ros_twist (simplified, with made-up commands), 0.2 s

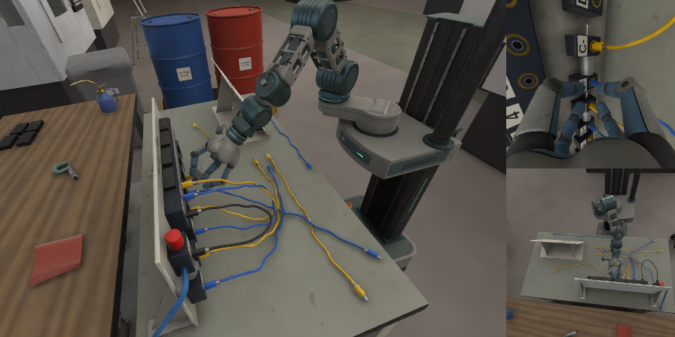R 718 62 128, 73 6 -68, -53 67 -52, 35, tips 0 -27 158, 27 0 158, 0 27 158, -27 0 158. Base. Camera 693 653 632, -18 -74 -65, -96 28 -6

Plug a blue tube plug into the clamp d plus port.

twist: {linear: {x: -0.134, y: -0.094, z: 0.046}, angular: {x: 0.01, y: 0.03, z: -0.30}}
gripper: {position: 0.034}
thumb: {thumb_x: 0.000, thumb_y: 0.000, thumb_z: 0.000}
index: {index_x: 0.000, index_y: 0.000, index_z: 0.000}
middle: {middle_x: 0.000, middle_y: 0.000, middle_z: 0.000}
ring: {ring_x: 0.000, ring_y: 0.000, ring_z: 0.000}
cmd_vel: {linear: {x: 0.000, y: 0.000}, angular: {z: 0.00}}
